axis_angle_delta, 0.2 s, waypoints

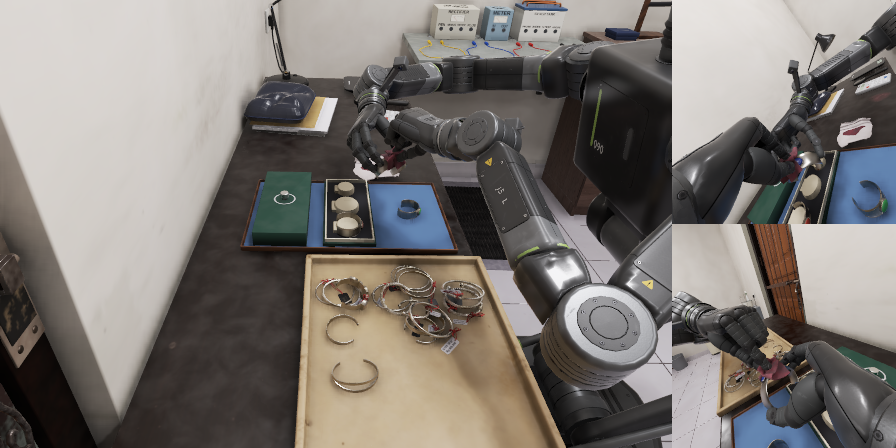R 484 -80 142, -47 66 -58, 72 67 17, 64, tips 13 8 125, 24 86 126, 5 88 126, -10 43 56, -22 42 50. L 470 -50 175, 33 -47 -82, -47 67 -58, 0, tips 16 -38 125, 16 -54 126, 6 -45 63, -10 -43 56, -22 -42 51. Base. Camera 601 750 543, -2 -83 -55, -100 0 2

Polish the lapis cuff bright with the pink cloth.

right position: 0.0 0.1 0.0; rotation: 0.51 -0.65 0.57 10.3; gripper: 5.0; thumb: 0.2 1.8 -0.1; index: -0.2 -0.7 0.0; middle: 0.1 -1.0 -0.1; ring: 0.0 0.0 0.0; little: 0.0 0.0 0.0
left position: 0.5 0.3 -0.2; rotation: -0.12 -0.59 0.80 0.1; thumb: 0.1 -2.1 -0.8; index: 0.4 2.1 -0.9; middle: 0.0 0.0 0.0; ring: 0.0 0.0 0.0; little: 0.0 0.0 0.0
base: 0.0 0.0 0.0
